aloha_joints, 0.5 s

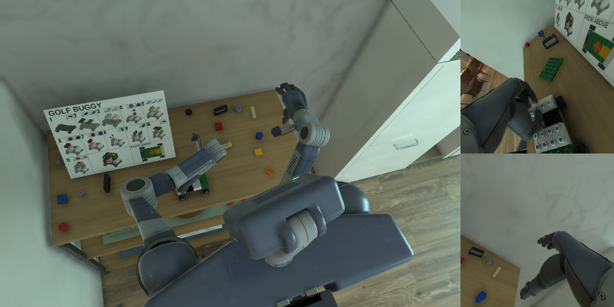R joints -15 28 38 123 3 -82 -23, 521 -301 332, 49 -10 -87, 86 -9 49, 96, tips 15 -12 123, 21 106 124, 4 106 125, -13 107 122, -28 104 102. L joints 3 60 -92 63 51 -113 159, 450 96 58, -3 4 -100, 10 -99 -4, 5, tips 17 -32 107, 18 -61 107, 6 -44 74, -10 -40 63, -22 -40 58. Torso joints 619. Base. Camera -48 186 1268, 42 -23 -88, -34 -94 9
[0.057, 1.044, -1.609, 1.107, 0.882, -1.966, 2.769, 0.06, 0.017, -0.032, 0.107, 0.018, -0.061, 0.107, 0.006, -0.044, 0.074, -0.010, -0.040, 0.063, -0.022, -0.040, 0.058, -0.268, 0.493, 0.658, 2.152, 0.049, -1.423, -0.400, 1.00, 0.015, -0.012, 0.123, 0.021, 0.106, 0.124, 0.004, 0.106, 0.125, -0.013, 0.107, 0.122, -0.028, 0.104, 0.102, 0.619, 0.000, 0.000, 0.000]

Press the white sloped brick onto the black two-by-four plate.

[0.087, 1.040, -1.666, 1.173, 0.851, -1.897, 2.737, 0.06, 0.017, -0.032, 0.107, 0.018, -0.061, 0.107, 0.006, -0.044, 0.074, -0.010, -0.040, 0.066, -0.021, -0.039, 0.059, -0.267, 0.498, 0.657, 2.151, 0.047, -1.426, -0.401, 1.00, 0.015, -0.012, 0.123, 0.021, 0.106, 0.124, 0.004, 0.106, 0.125, -0.013, 0.107, 0.122, -0.028, 0.104, 0.102, 0.618, 0.000, 0.000, 0.000]
